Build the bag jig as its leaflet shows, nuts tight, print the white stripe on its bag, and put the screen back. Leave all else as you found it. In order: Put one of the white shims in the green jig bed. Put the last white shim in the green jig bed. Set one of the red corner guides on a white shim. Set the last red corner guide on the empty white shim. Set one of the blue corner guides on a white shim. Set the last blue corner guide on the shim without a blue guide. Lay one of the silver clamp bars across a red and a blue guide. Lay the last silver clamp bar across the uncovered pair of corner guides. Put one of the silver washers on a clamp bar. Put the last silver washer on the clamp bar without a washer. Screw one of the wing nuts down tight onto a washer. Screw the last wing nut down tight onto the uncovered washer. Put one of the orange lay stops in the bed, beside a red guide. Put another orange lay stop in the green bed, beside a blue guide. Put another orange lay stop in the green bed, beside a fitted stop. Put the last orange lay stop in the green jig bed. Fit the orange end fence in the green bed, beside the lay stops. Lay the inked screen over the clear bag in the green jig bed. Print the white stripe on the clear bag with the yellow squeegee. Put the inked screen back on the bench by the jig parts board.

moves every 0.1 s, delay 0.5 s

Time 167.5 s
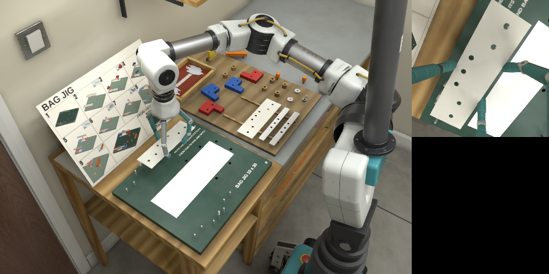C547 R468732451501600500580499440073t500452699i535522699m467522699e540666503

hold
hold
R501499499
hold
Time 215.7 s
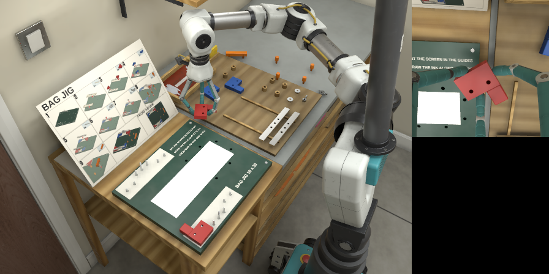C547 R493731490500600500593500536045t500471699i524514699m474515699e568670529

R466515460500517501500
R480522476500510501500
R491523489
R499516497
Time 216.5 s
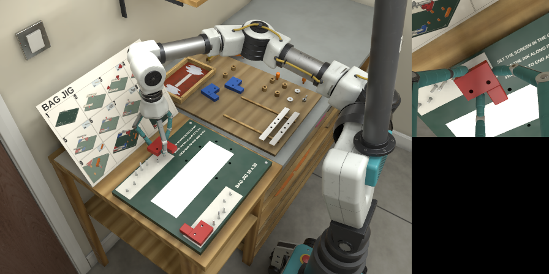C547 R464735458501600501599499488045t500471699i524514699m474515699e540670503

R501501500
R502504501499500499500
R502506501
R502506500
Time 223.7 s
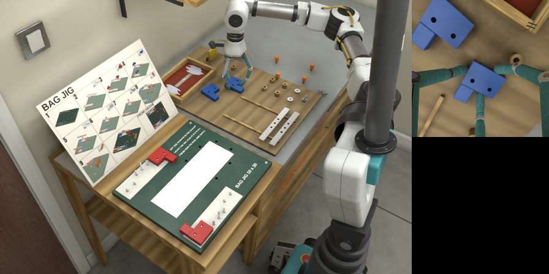C547 R528747550500600500559500581046t500472699i527515699m475514699e617680544

R499469497m514494496
R496468493
R486473478
R474480462
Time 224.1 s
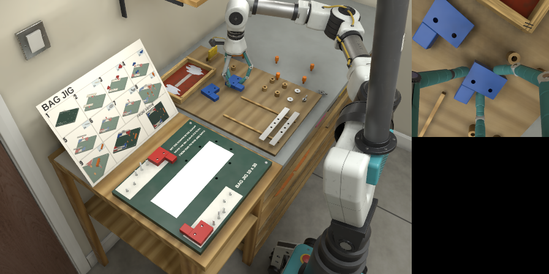C547 R528744550500600500559500581044t500473699i526515699m475514699e617679544

R464489447e460491496
R458494440
R457497437i484493496m515494496
R456498436
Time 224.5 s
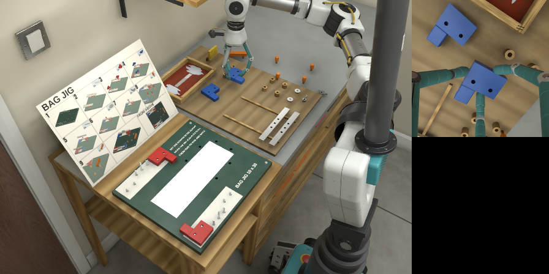C547 R527733548500600500559500581044t500473698i526515699m475514699e615676543

R456499436
R456499436
R456499436e445496479
R456498436e447495476
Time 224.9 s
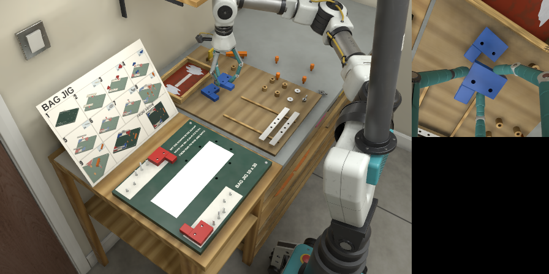C547 R513730529500600500559500581044t500473698i526515699m475514699e600673542

R456498437
R457498437t500507499i484494496m515495496
R457498437
R457499436
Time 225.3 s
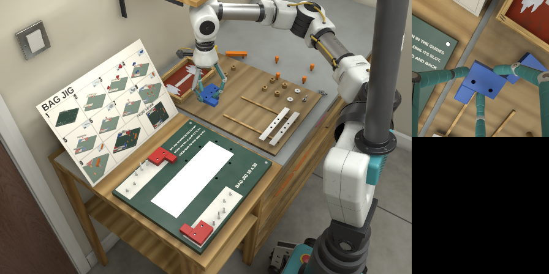C547 R500730510500600500559500581044t500474698i526515699m475515699e585672538

R456498436
R456499436500501501500
R456498437
R457499437
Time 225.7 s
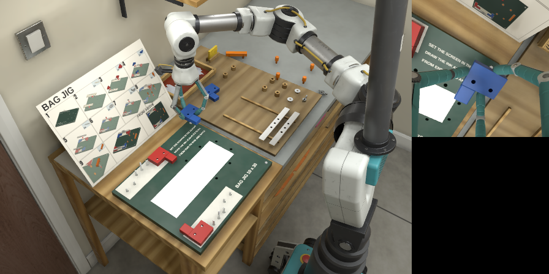C547 R484730488500600500559500581044t500474699i526515699m475515699e566670528

R457499437
R457499437
R456498437
R458500438
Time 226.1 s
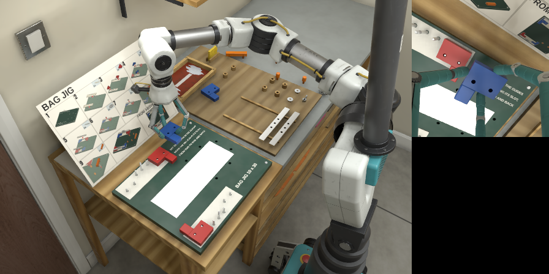C547 R469730467501600500559500581044t500474699i526515699m475515699e548669513

R465507447t500506498i484495496m516495495
R474516460500500501500
R485522478
R494524491
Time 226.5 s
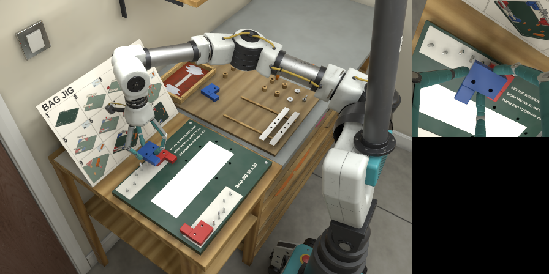C547 R454730445501600500559500580044t500474699i526515699m475515699e533669491

R499517498
hold
hold
hold
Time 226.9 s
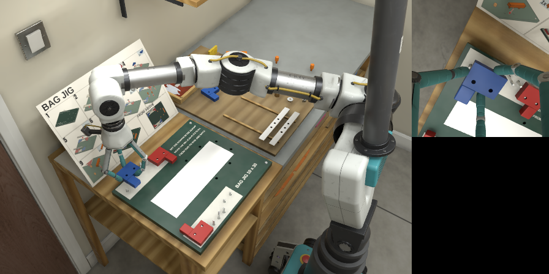C547 R441735427501600500559500581044t500474698i526516699m475515699e523671463

hold
Rt500505499i484495496m516495496
R502499500
R502499501
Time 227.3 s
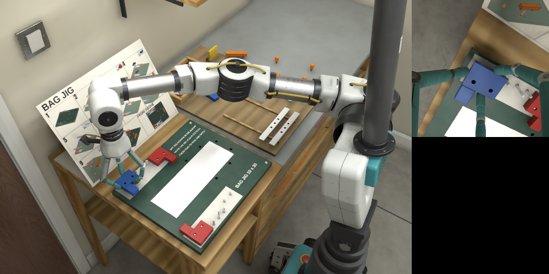C547 R441739427500600500559500581044t500474698i526516699m475515699e523673463

hold
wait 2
R501501497501500499500
R501504495
R501506495502500499500
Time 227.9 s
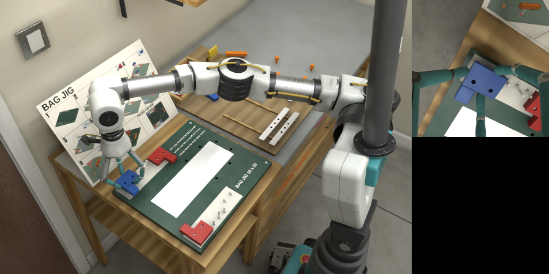C547 R441739427500600500559500580044t500474698i526516699m475515699e523673464

R501506496
R501506499t500504500m516496496
R501507499
R501509500
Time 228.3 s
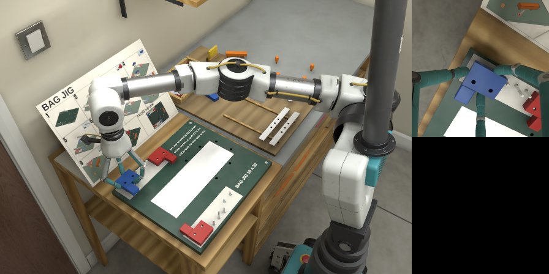C547 R441740427501600500559499580044t500474698i526516699m475515699e523674462

R501509500
R501506500
Ri483496496
R501500499
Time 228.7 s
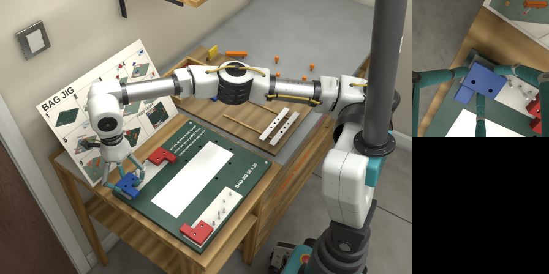C547 R441743426501600501559498580045t500473699i526516699m475515699e522675461

hold
hold
hold
hold
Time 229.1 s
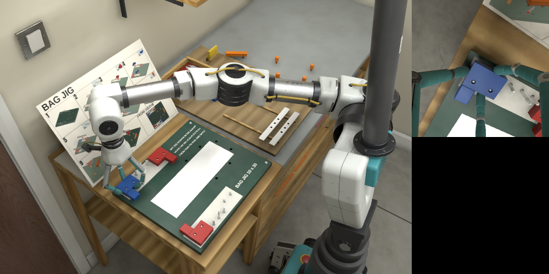C547 R441745426501600501559498580044t500473699i526516699m475515699e522676462

R501499499t500502499i492498498m508498498
R501498499t500499500i500500501m500500501
Ri501500500m499500500
Rt500498500i501501500m499501500
Rt500498500i501501499m499501499
R501497500t500497500i502501500m498501500
R501489500i502501500m498501500
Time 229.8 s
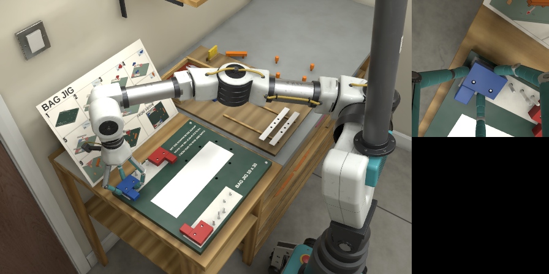C547 R441745426501600501559498580046t500473699i526517699m474516699e522676461

R502479500t500496500
R504470500500501500500i500499500
R508466503500504500500
R523471514500512500500
R539479525500520500500
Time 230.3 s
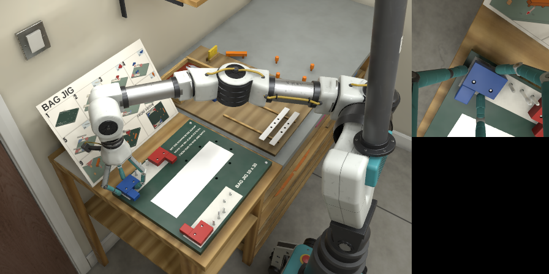C547 R441744426501600501559498580052t500470699i529518699m472517699e522676461

R555489536500528500500
R563495542500532500500
R567498544500535500500e539497580
R568499545500536500500
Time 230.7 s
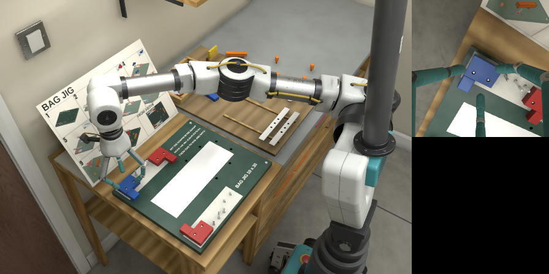C547 R443734428501600501563498577054t500467699i529517699m471517699e523670464

R567499547500537499500
R564499549499538499500
R559499554499539499500
R553500558500539499500
